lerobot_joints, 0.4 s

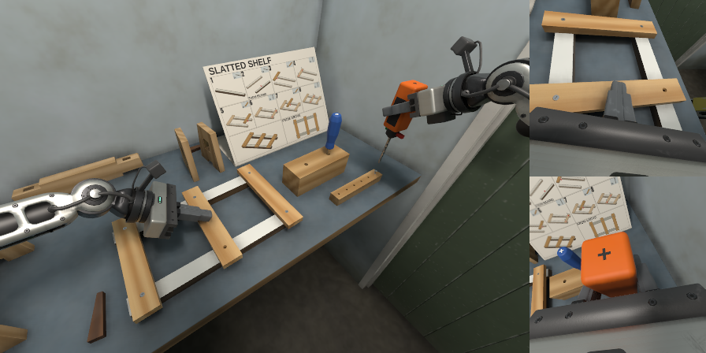R joints 53 64 -39 93 -105 53 -1, 600 -350 220, 77 28 -58, 34 -94 0, 42. L joints 57 59 -80 105 -66 33 -57, 443 111 51, 21 -80 -57, -97 -25 0, 0. Torso joints 379. Base. Camera 123 -6 458, 74 -5 -68, -6 -100 0
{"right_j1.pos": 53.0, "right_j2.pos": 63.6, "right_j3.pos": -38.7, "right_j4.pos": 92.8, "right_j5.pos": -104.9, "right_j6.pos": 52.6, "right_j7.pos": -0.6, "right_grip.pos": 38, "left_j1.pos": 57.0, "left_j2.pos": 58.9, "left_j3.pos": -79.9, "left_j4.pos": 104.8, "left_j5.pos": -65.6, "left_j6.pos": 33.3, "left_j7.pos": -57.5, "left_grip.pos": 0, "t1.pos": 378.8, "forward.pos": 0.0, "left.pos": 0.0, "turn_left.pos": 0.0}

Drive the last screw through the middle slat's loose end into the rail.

{"right_j1.pos": 50.1, "right_j2.pos": 64.1, "right_j3.pos": -39.1, "right_j4.pos": 92.9, "right_j5.pos": -105.8, "right_j6.pos": 49.3, "right_j7.pos": -0.3, "right_grip.pos": 1, "left_j1.pos": 57.0, "left_j2.pos": 58.8, "left_j3.pos": -80.3, "left_j4.pos": 104.6, "left_j5.pos": -66.2, "left_j6.pos": 33.4, "left_j7.pos": -57.1, "left_grip.pos": 0, "t1.pos": 378.7, "forward.pos": -0.2, "left.pos": 0.0, "turn_left.pos": 0.0}
